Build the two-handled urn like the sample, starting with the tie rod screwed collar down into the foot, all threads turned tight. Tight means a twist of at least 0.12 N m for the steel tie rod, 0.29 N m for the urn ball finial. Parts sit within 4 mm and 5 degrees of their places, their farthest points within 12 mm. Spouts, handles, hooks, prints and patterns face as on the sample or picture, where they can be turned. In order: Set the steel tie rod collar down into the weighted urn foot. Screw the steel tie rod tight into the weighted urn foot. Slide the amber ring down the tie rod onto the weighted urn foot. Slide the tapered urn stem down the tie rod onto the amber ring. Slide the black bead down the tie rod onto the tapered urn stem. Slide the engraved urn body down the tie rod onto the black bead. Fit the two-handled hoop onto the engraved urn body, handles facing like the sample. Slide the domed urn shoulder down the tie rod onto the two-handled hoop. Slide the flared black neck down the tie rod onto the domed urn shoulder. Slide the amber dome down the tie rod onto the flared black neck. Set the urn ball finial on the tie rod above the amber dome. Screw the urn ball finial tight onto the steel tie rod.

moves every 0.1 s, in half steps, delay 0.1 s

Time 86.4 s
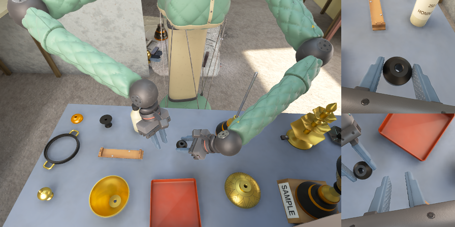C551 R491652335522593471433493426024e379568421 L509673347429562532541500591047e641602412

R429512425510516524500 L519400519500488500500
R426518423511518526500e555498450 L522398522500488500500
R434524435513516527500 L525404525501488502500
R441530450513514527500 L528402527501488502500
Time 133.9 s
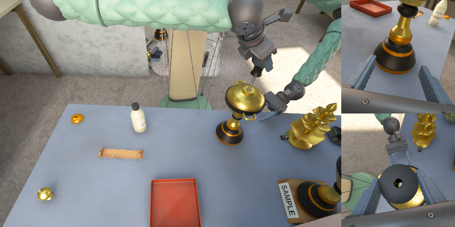C551 R574592377556580523538500408060e420547392 L599674388414531460458500591073e719599497

R498516501
R498538501
R497556503
R497562503
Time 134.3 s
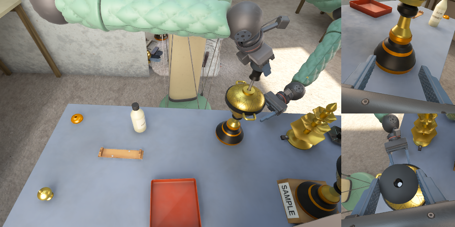C551 R574598376556580523538500408060e420549392 L599674388414531460458500591073e719599497

R497554503
R497542503
R499526503
R499516503
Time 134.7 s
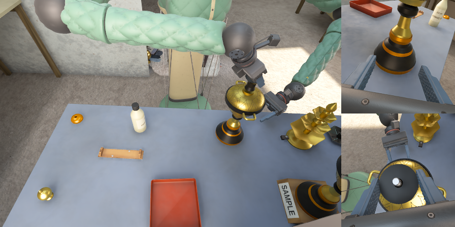C551 R574610377556579523538500408060e420556392 L599674388414531460458500591073e719599497

R497506503
hold
hold
hold
R496496501
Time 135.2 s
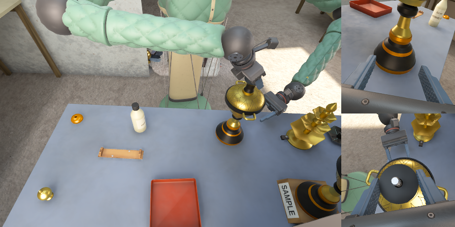C551 R574611377556579523538500408060e420557392 L599674388414531460458500591073e719599497

hold
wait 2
R499498503500500500517
hold
hold
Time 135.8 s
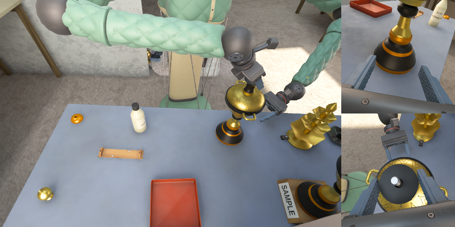C551 R574611377556580523538500408074e420557392 L599674388414531460458500591073e719599497

hold
R499496503498500501504
hold
R489494499
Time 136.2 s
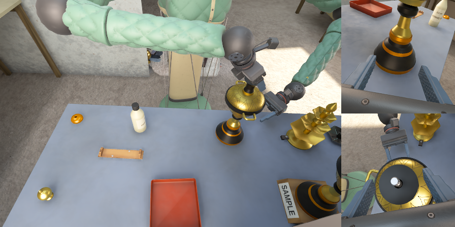C551 R574611377556580523538500408080e420557392 L599674388414531460458500591073e719599497

R465484490
R442474479
R429468475500498500500
R418474476500494500500
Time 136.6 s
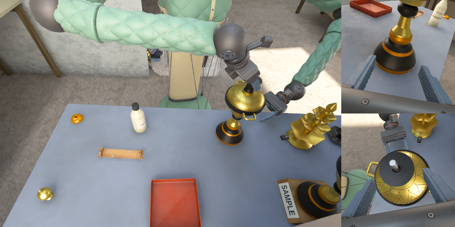C551 R566608373556580523538500408080e415556395 L599674388414531460458500591073e719599497

R409490486501490502500e447506530
R398504496499488503500e440508537
R394514504499486503500e436514542
R391522509501488502500e435520547
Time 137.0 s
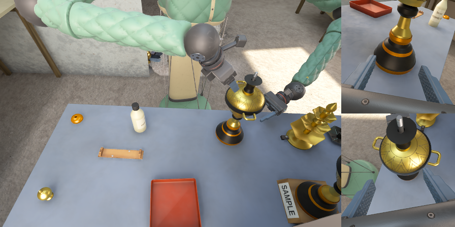C551 R548606370553580526544499410080e401556403 L599674388414531460458500591073e718599497

R391524509500490500500e435514551
R392530511500490500500e442514549
R392528512501492502500
R391532513501492502500
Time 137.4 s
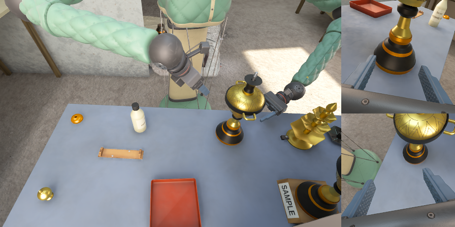C551 R525612372551581530551499414080e385559415 L599674388414531460458500591073e719599497

R394528512498492501500
R393534514500492500500e454508553
R396532516501492502500e458506552
R395534514501492502500e459508554
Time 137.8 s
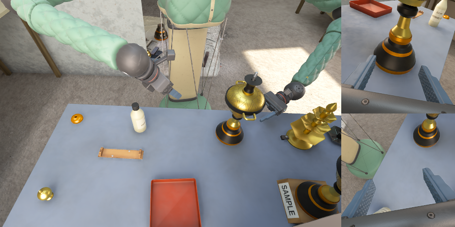C551 R498620375549581533557500418080e371561429 L599674388414531460458500591073e719599497

R396536516501492502500e461504553
R398534515500492500500
R398534515500494500500
R398536515501494502500
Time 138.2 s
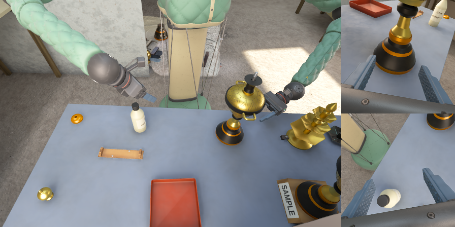C551 R475628378546581536562500421080e361562444 L599674388414531460458500591073e719599497

R396536518501492502500
R396536518500492500500e477496544
R398536515500494500500
R400536516501494502500
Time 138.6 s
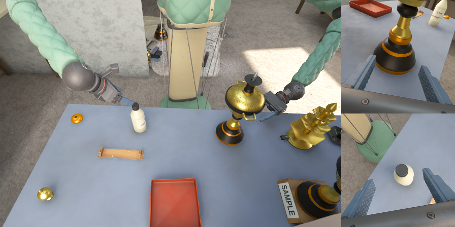C551 R452637381545581538566500425080e354562457 L599674388414531460458500591073e719599497

R401538518501492502500
R400536516498492501500
R400536516498492501500
R401538518501492502500
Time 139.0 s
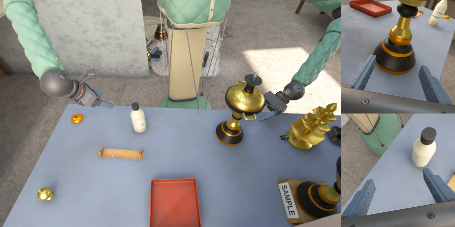C551 R432645384543581540569500428080e349561467 L599674388414531460458500591073e719599497

R401538518501492502500
R399540519500492500500
R401540518500492500500e497498509
R401542520501490502500
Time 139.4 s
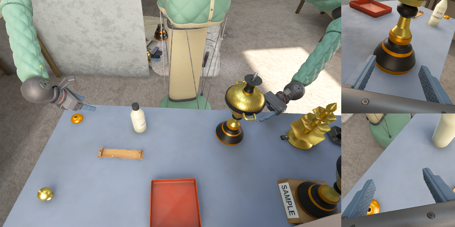C551 R407655388540581543574500432080e347561474 L599674388414531460458500591073e719599497

R403542519501490502500
R404546521502488499500
R406544521502486499500
R420544518500486500500
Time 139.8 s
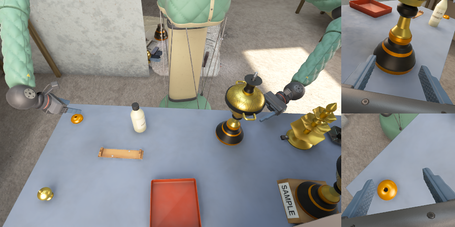C551 R385666392537580548579500439080e346562476 L599674388414531460458500591073e718599497

R444538516500486500500
R470526512500488500500
R490510508
R499500504501498502500
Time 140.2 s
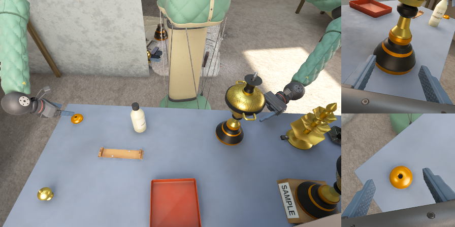C551 R374674394533579551584499446080e347564475 L599674388414531460458500591073e718599497

hold
hold
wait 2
R504496501
R507496502
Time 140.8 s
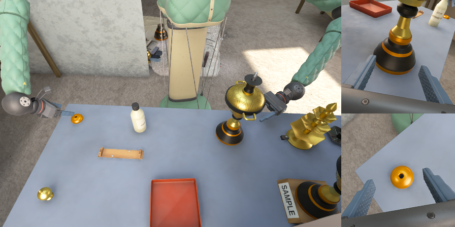C551 R374674395532579551585500447080e347564475 L599674388414531460458500591073e718599497

hold
hold
R503496501
hold
R504508505e503518491
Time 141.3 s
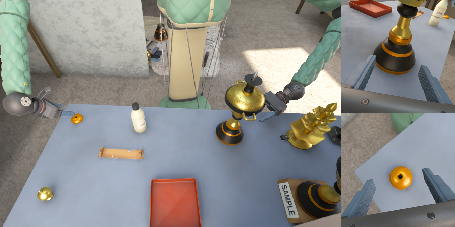C551 R375674394532579551585500447080e347564475 L599674388414531460458500591073e718599497

R506530511
R507548515
R508560516
R510564518500500500500
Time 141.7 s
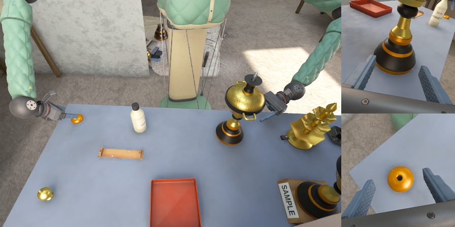C551 R376682396532579551585500447080e347567474 L599674388414531460458500591073e719600497

R509552516
R506538513500500500500
R505524509
R504514507
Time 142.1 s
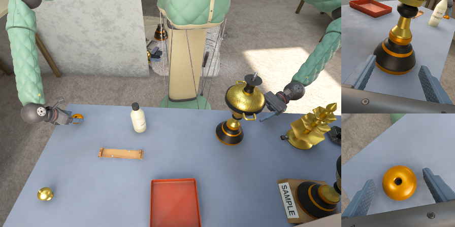C551 R377693399533579552585500447080e349571471 L599674388414531460458500591073e719600497

hold
hold
hold
R503496501500500500460
R503496501500500500460
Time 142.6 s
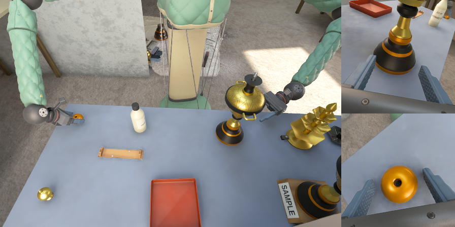C551 R377695400533579552585500447080e349572470 L599674388414531460458500591073e719600497

R501496502500500500460
R501496502500500500460
R501496502500500500490
R501496502500500500490
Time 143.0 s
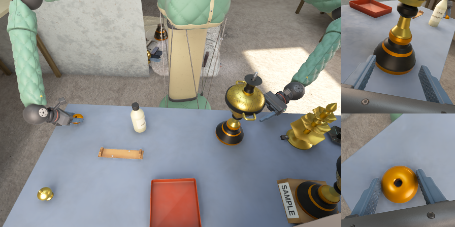C551 R377695400533579552585500447060e349572470 L599674388414531460458500591073e719600497

R501496502500500500490
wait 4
R507476502
R513452502
R530430501500502500500
R548416499500504500500
